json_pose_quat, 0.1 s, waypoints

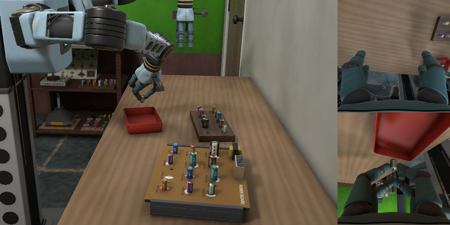R 368 -43 94, -28 50 -82, -88 -48 0, 8, tips 19 -12 129, 19 12 130, -19 5 127, -19 -4 127. L 543 178 232, 0 0 -100, 0 -100 0, 112, tips 19 66 131, 19 -66 131, -19 -66 131, -19 66 131. Base. Camera 359 -1288 480, 8 93 -35, 100 -8 2
{"right": {"position": [0.368, -0.043, 0.094], "rotation": [0.151, -0.822, 0.485, 0.258], "gripper": 0.008, "thumb": [0.019, -0.012, 0.129], "index": [0.019, 0.012, 0.130], "middle": [-0.019, 0.005, 0.127], "ring": [-0.019, -0.004, 0.127]}, "left": {"position": [0.543, 0.178, 0.232], "rotation": [0.000, -1.000, 0.000, 0.001], "gripper": 0.112, "thumb": [0.019, 0.066, 0.131], "index": [0.019, -0.066, 0.131], "middle": [-0.019, -0.066, 0.131], "ring": [-0.019, 0.066, 0.131]}, "base": [0.000, 0.000, 0.000]}

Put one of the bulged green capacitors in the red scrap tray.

{"right": {"position": [0.367, -0.049, 0.053], "gripper": 0.000, "thumb": [0.018, 0.016, 0.112], "index": [0.018, -0.031, 0.094], "middle": [-0.019, -0.028, 0.099], "ring": [-0.019, 0.029, 0.098]}, "base": [0.000, -0.001, -0.001]}
